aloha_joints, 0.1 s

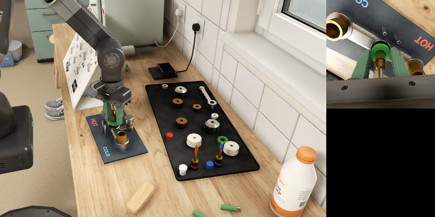R joints 5 33 107 0 40 133, 435 -101 67, 0 0 -100, -67 75 0, 33. Torso joints 542. Base. Camera 299 -918 670, 29 78 -56, 95 -32 4
[0.094, 0.575, 1.875, 0.001, 0.695, 2.318, 0.30, 0.542, 0.000, 0.000, 0.000]

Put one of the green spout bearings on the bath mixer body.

[0.095, 0.598, 1.883, 0.001, 0.662, 2.318, 0.00, 0.542, 0.000, 0.000, 0.000]
